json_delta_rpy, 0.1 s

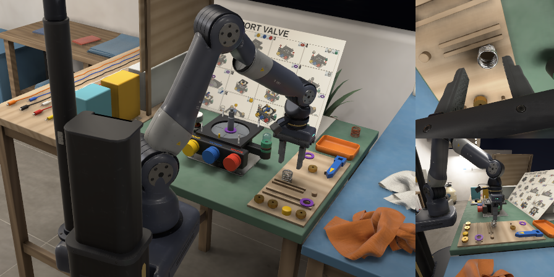R 387 -298 76, 0 0 -100, 25 97 0, 47. Base. Camera -966 -470 870, 84 27 -48, 32 -95 4

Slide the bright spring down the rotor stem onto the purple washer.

{"arm": {"position": {"x": 0.1, "y": 0.9, "z": -2.8}}}
